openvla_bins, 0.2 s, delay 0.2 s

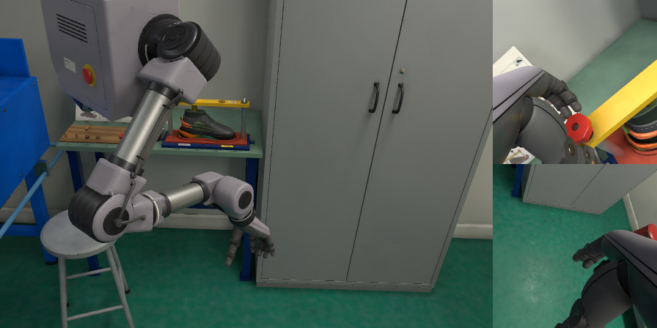R -9 242 1173, -17 95 26, 62 -10 78, 96, tips 15 -12 123, 26 105 124, 5 106 125, -16 106 122, -40 102 103. L -316 -288 1820, -3 86 51, -13 50 -86, 46, tips 15 -16 124, 23 -78 125, 5 -77 125, -11 -40 66, -27 -38 60. Base. Camera 1691, 4 -86 -51

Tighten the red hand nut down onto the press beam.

128 128 128 128 128 128 255 128 128 128 128 128 128 128 128 128 128 128 128 128 128 128 128 128 128 132 56 85 124 128 128 128 128 128 128 128 128 128 128 128 128 128 128 128 128 128 128
